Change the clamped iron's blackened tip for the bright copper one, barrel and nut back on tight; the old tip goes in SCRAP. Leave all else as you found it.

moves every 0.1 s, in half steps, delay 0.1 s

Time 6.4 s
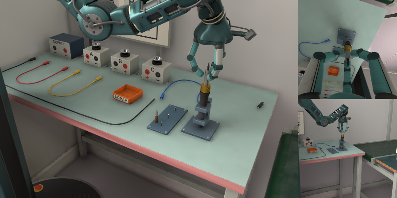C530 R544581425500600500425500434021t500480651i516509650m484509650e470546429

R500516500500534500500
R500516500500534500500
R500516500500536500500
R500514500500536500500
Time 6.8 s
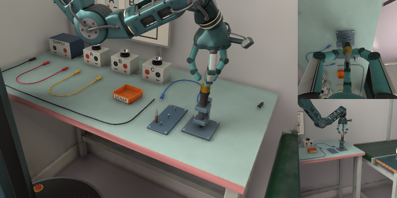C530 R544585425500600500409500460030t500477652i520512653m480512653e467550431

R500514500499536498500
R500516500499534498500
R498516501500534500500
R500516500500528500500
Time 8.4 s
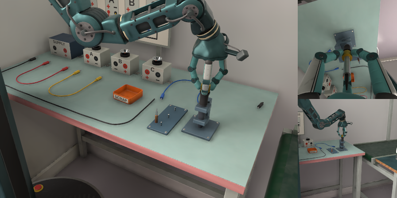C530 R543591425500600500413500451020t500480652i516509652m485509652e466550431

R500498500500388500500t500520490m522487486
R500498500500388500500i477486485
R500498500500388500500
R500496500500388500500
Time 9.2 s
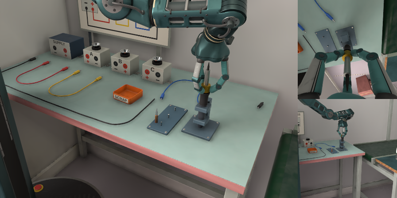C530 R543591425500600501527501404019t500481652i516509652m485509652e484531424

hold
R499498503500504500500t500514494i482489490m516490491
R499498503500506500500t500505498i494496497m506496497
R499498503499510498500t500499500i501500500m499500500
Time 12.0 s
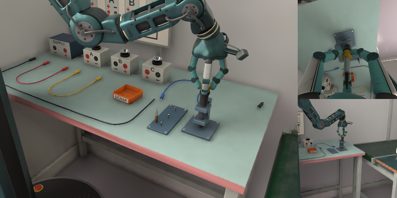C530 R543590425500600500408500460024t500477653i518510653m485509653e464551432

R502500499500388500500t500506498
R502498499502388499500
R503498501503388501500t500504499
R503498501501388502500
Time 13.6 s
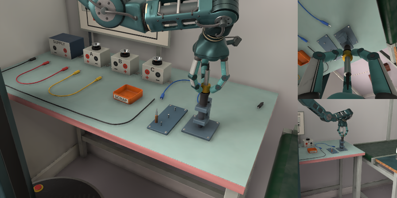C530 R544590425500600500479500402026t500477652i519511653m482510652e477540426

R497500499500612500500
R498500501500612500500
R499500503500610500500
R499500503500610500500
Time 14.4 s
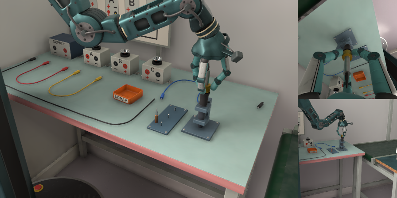C530 R543590425501600501400501497027t500478652i519511653m481511652e463552434

hold
Rt500502501i497498500m501499501
R500500500500496500500t500506500i495497500m503498501
R500500500500492500500
R500500500500482500500t500501500i499500500m505497500
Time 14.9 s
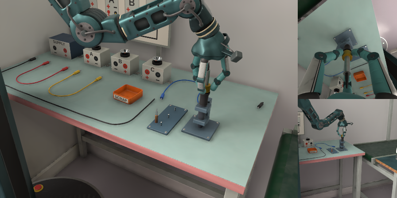C530 R543590425501600500400501495024t500480653i517510653m482510653e463552434

R498502501501466502500t500500499m505497500
R498502501501436502500t500506498i494497498m504498498
R499502498500406500500t500508497i492495496m504498497
R499500498500392500500
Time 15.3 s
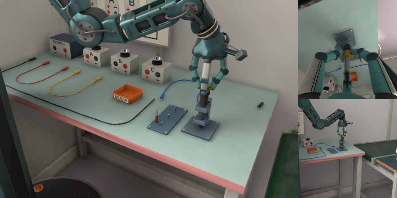C530 R543590425500600500405500469022t500480653i518510653m484509653e465551432

R500500500500388500500i492495496m505497497
R500500500500388500500t500508497i492495496
R500500500502388499500i492494496m506497497
R500500500500388500500i492494496
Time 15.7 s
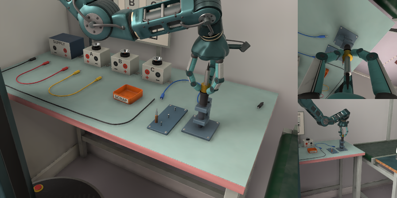C530 R543590425500600499458500409021t500481653i517510653m484509652e473544427

R500498500500396500500i492494496
R499498503501434502500i492494496
hold
R499498503500496500500
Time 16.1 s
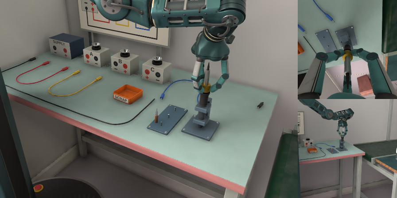C530 R543590425500600500525500403021t500481653i517510653m484509652e484531425

hold
hold
R500500500500504500500t500505498i493495497m505497498
R500500500500510500500t500502499i498498499m502499499
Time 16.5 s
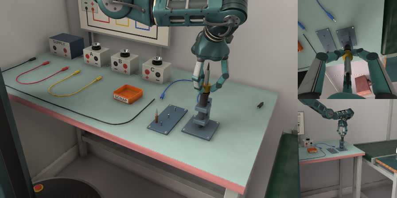C530 R543590425500600500527500404021t500482653i517510653m484509652e484530424

R500500500500520500500t500499500i501500500m499500500
R500500500499534498500t500499500i501501500m499501500
R500500500499566498500t500498500i502501500m498501500
R500500500500596500500t500498500i502501500m498501500
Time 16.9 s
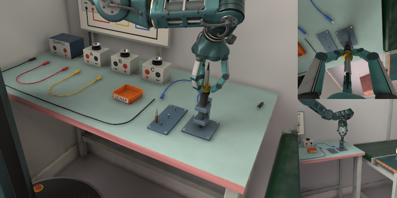C530 R543590425501600500507500400025t500480653i519511653m483510652e479536425

R500500500500610500500t500497500i503502500m497502500
R498500501500612500500i501501500m499501500
R498500501500610500500
R499500503500610500500t500500499
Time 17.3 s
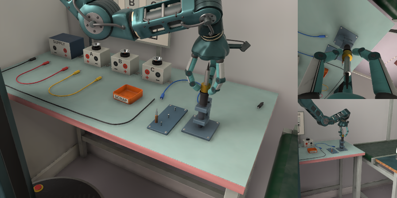C530 R543590425500600500433500426030t500477653i521512653m480511652e468548429

R499500503500610500500i499500499
R501500502502604499500
R501500502501566497500
hold
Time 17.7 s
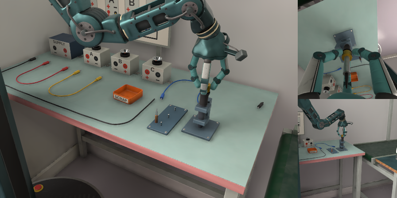C530 R544590425501600501400501493029t500477652i520512652m480511652e463552434

hold
hold
hold
R500500500
R498500501501500502500
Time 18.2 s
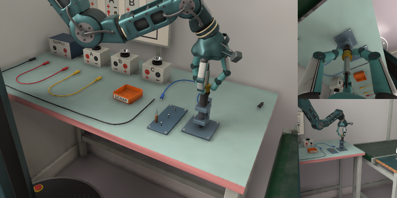C530 R543590425501600500400501497029t500477652i520512652m480511652e463553435

hold
hold
hold
R500500500500498500500t500505500i496498500m504498500
R500500500500492500500
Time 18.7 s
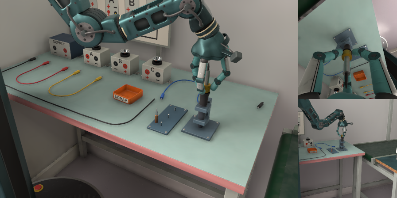C530 R543590425500600501400500497029t500477652i520512652m480511652e463552435

R500500500500482500500t500502500i496498500m504497500
R500500500500466500500t500499500i500500501m505497500
R499500498500436500500t500502499i498499499m501499499
R499500498500406500500t500507498i494496497m505497497
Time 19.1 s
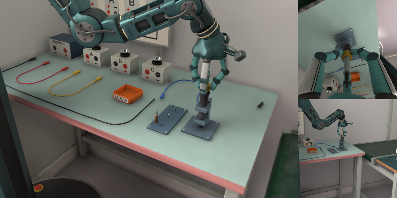C530 R543590425500600500405500469024t500478653i518510653m484509653e465551432

R500500500500390500500t500508497i493496496m506497496
R502500499500388500500i493496497m507496497
R500500500500388500500
R500498500502388499500
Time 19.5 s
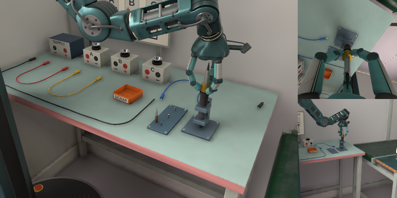C530 R543590425500600500449500414021t500480652i517510652m485509652e470546428

R500498500502388499500
R501500502500396500500
R501498502500434500500
hold
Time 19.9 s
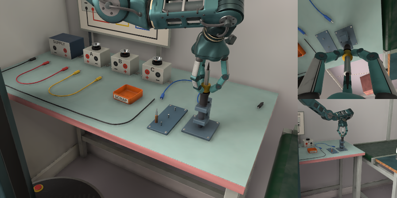C530 R543590425500600500523500403021t500480652i517510652m485509652e482533425

hold
hold
R499500503500504500500t500503499i496498498m503498498
R499500503500508500500t500499500i499500500m500500501
R499500503500518500500i501500500m499500500
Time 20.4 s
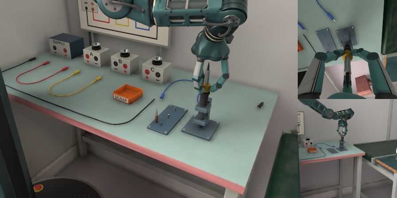C530 R543590425500600501526500404022t500480652i517510653m485509652e484531424

R501500502500534500500t500498500i501501500m499501500
R500500500500566500500t500498500i502501500m498501499
R500500500499596498500t500498500
R498500501500610500500
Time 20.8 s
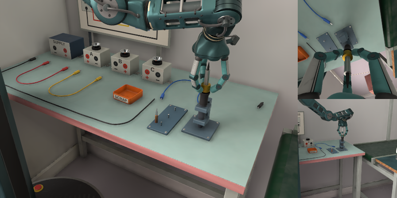C530 R543590425500600500489500401027t500478653i519511653m482510653e476540425

R498500501500612500500m498501500
R500500500500612500500
R499500503500612500500
R499500503500612500500
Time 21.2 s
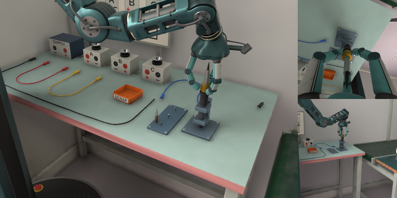C530 R543590425500600500419500441029t500477653i520512653m481511652e466550431

R501500502500602500500
R501500502499564498500
R500502500499524498500
hold
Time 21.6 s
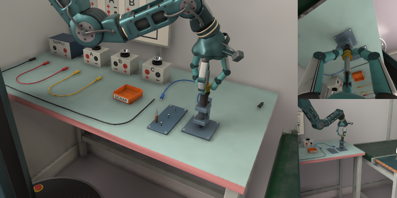C530 R543590425501600500400501497029t500477653i520512653m480511652e463553435

R500500500
Rt500503500i497498500m502499500
R500500500501496502500t500505500i495497500m504498500
R500500500501492502500t500505500i495497500
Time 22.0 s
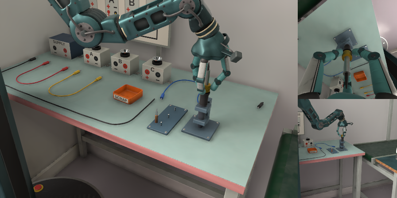C530 R543590425501600500400501497028t500478653i520511653m481511652e463553435

R500500500500482500500t500500499i494497499m504497500
R498500501500466500500t500502499i497498498m502499499
R498500501500434500500t500506497i493496496m505497497
R500500500500406500500t500507498i493496496m505497497
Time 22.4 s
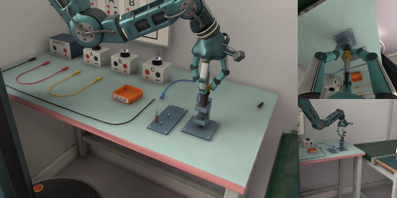C530 R543590425500600500403500477023t500479653i517510653m484509653e465551432

R500500500500392500500i494496497m504498498
R500500500500388500500i493496497
R500500500500388500500t500507498i493495497m505497498
R501498502500388500500i492495496
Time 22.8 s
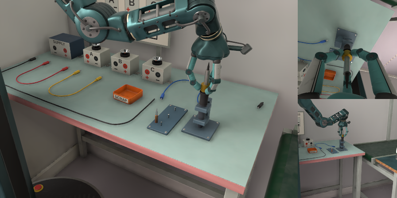C530 R543590425500600500449500414021t500480653i516509653m484509652e473543427

R500498500500388500500i492495496
R499500503502396499500i492494496m505496497
R499500503503434501500i492495496
R499498503
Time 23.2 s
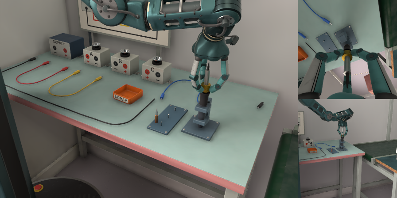C530 R543590425501600501523500403021t500481653i517510653m484509652e484531424

hold
hold
R499500503497504499500t500503499i496497499m503498499
R499500503497508499500t500499500i499500500m501500500
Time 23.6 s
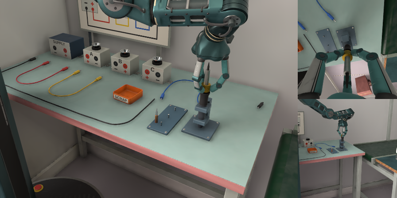C530 R543590425500600501527501404021t500481653i517510653m484509652e484530424

R499500503500520500500i501500500m499500500
R498500501500536500500t500498500i501501500m499501500
R500502500500566500500t500498500i501501499m498501499
R500502500500596500500t500497500i502501499m497501500
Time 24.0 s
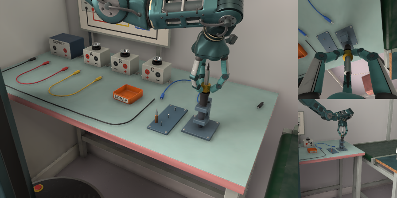C530 R543590425500600500499500400026t500479653i519511653m482510652e480536425

R500500500500610500500m498501500
R500498500499612498500
R498500501500612500500
R498500501500612500500
